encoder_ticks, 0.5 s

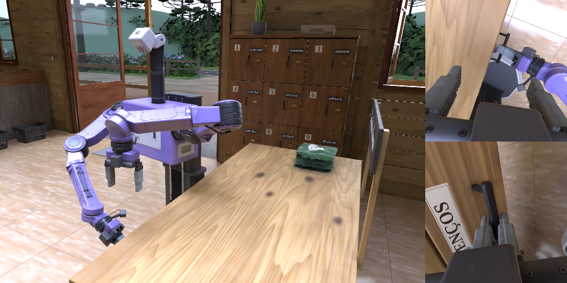R joints 68 3 65 70 -26 -27 11, 392 201 691, -18 80 -57, 12 -56 -82, 12. L joints 139 61 50 122 -38 -100 104, 415 240 983, 0 0 -100, 36 -93 0, 94. Torso joints 693. Base. Camera 945 1027 1414, -75 -59 -29, -63 78 2
2818,2077,2791,2840,1749,1746,2171,12,3634,2738,2622,3438,1621,907,3231,94,693,0,0,2048

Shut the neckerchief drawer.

2809,2042,2789,2810,1750,1751,2175,0,3633,2742,2621,3436,1620,906,3227,94,693,0,0,2048
